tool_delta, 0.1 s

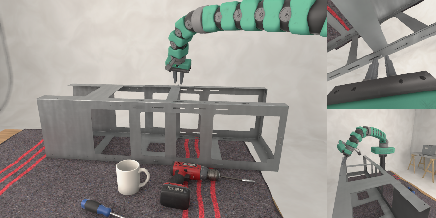R 72 231 1176, 4 88 48, -95 -12 29, 20. Camera 1257, 0 30 95, 100 0 0

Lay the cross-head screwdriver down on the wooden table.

R500501508500500500495
